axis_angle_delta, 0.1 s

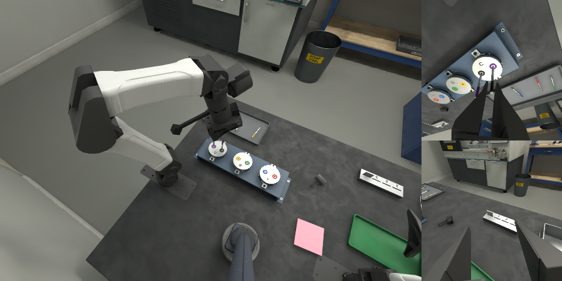R 283 -369 128, 80 53 -27, 58 -81 14, 75. L 220 211 114, 16 -18 -97, 75 66 0, 14. Camera -99 36 633, 48 28 -83, 51 -86 0

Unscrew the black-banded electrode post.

right position: 0.0 0.0 0.0
left position: 0.1 0.0 0.1; rotation: -0.02 0.00 -1.00 24.1; gripper: 1.4
